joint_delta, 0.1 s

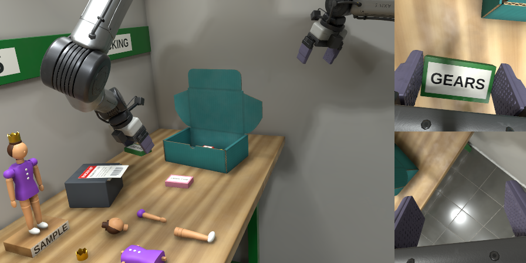R joints 48 26 -70 104 -128 70 18, 479 -5 304, 19 42 -89, 79 -61 -12, 94. L joints -41 8 33 102 53 -51 126, 147 461 82, 47 -8 -88, -18 -98 0, 78. Torso joints 604. Base. Camera -639 -207 445, 82 47 -31, 48 -88 -7

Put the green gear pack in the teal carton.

L522456483588397450594497 B500500500
